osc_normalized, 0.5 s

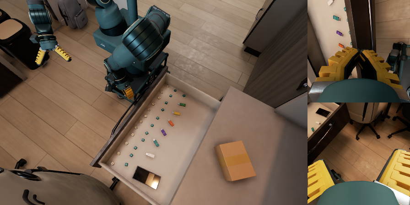R 473 -118 359, 52 52 -67, 70 -71 0, 87. L 357 208 198, 17 51 -84, -28 -80 -54, 0. Camera 639 516 974, -37 -20 -90, -54 84 4

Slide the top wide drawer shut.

[0.000, 0.000, 0.000, 0.000, 0.000, 0.000, -1.00, 0.003, -0.195, -0.607, -0.003, 0.001, -0.008, 1.00]
